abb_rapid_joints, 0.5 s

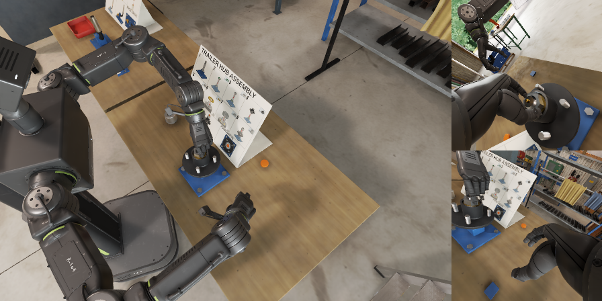R joints 88 72 -83 92 117 -64 -13, 519 -305 181, -20 28 -94, 82 57 0, 55, tips 13 6 105, 20 73 105, 6 73 105, -8 34 55, -18 33 50. L joints 100 21 -98 94 112 -51 -23, 475 -68 167, 1 1 -100, -1 100 1, 17, tips 20 -19 104, 12 -61 105, 6 -37 55, -8 -33 51, -18 -33 46. Torso joints 656. Base. Camera 444 -573 936, 13 52 -84, 96 -29 -3
T_ROB_R: MoveAbsJ [88.5,71.7,-82.9,92.3,117.0,-63.8,-12.5], vmax, fine, tool0;
T_ROB_R: g_MoveTo 54.6;
T_ROB_R: Set_thumb [12.7,5.6,104.5];
T_ROB_R: Set_index [19.9,72.6,105.3];
T_ROB_R: Set_middle [5.7,73.0,105.3];
T_ROB_R: Set_ring [-8.0,33.7,55.5];
T_ROB_R: Set_little [-18.2,32.6,49.6];
T_ROB_L: MoveAbsJ [100.3,21.5,-97.7,94.4,111.9,-50.8,-22.8], vmax, fine, tool0;
T_ROB_L: g_MoveTo 16.9;
T_ROB_L: Set_thumb [20.0,-19.2,104.1];
T_ROB_L: Set_index [11.8,-60.5,105.2];
T_ROB_L: Set_middle [5.6,-37.0,55.3];
T_ROB_L: Set_ring [-8.2,-33.5,50.7];
T_ROB_L: Set_little [-17.9,-33.2,45.6];
Set_torso [656.0];
Set_base [0.0,0.0,0.0];

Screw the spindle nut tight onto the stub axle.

T_ROB_R: MoveAbsJ [88.5,71.7,-82.9,92.4,117.0,-63.8,-12.4], vmax, fine, tool0;
T_ROB_R: g_MoveTo 54.4;
T_ROB_R: Set_thumb [12.6,5.7,104.5];
T_ROB_R: Set_index [19.9,72.1,105.3];
T_ROB_R: Set_middle [5.7,72.8,105.3];
T_ROB_R: Set_ring [-8.0,34.1,55.1];
T_ROB_R: Set_little [-18.0,32.7,49.0];
T_ROB_L: MoveAbsJ [96.9,19.6,-93.9,88.7,118.0,-58.0,-38.6], vmax, fine, tool0;
T_ROB_L: g_MoveTo 1.9;
T_ROB_L: Set_thumb [11.3,-49.2,92.8];
T_ROB_L: Set_index [17.5,-28.0,91.4];
T_ROB_L: Set_middle [5.6,-38.0,52.5];
T_ROB_L: Set_ring [-8.2,-34.5,47.6];
T_ROB_L: Set_little [-17.5,-33.9,43.6];
